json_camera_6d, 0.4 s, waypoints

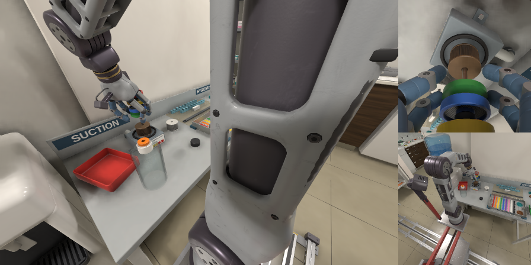R -223 -62 472, 5 57 82, -99 -9 12, 42, tips 18 -29 147, 18 29 146, -18 34 148, -18 -34 148. Base. Camera 358, 0 -82 -57
{"arm": {"position": [-0.223, -0.062, 0.472], "rotation": [-0.145, 0.820, -0.555, -0.988, -0.092, 0.122], "gripper": 0.042, "thumb": [0.018, -0.029, 0.147], "index": [0.018, 0.029, 0.146], "middle": [-0.018, 0.034, 0.148], "ring": [-0.018, -0.034, 0.148]}, "base": [0.000, 0.000, 0.000]}

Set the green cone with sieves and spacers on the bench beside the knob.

{"arm": {"position": [-0.223, -0.087, 0.455], "rotation": [-0.145, 0.820, -0.554, -0.988, -0.091, 0.123], "gripper": 0.042, "thumb": [0.018, -0.029, 0.147], "index": [0.018, 0.029, 0.147], "middle": [-0.018, 0.016, 0.144], "ring": [-0.018, -0.017, 0.144]}, "base": [0.000, 0.000, 0.000]}
